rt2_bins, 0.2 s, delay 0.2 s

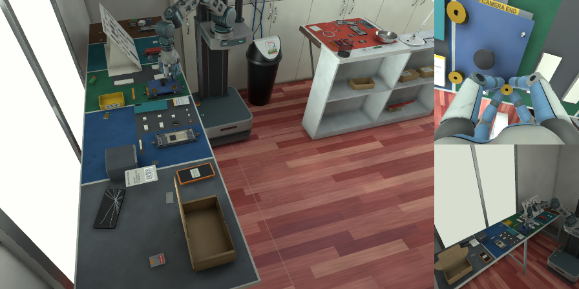R 474 -431 50, 0 0 -100, -85 53 0, 19, tips 0 -19 156, 19 0 156, 0 19 156, -19 0 157. Base. Camera 1876 -621 933, -67 21 -71, 31 95 0

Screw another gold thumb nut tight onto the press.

0 128 128 128 128 128 218 210 128 126 128 130 128 128 128 130 128 126 128 128 128 128 128
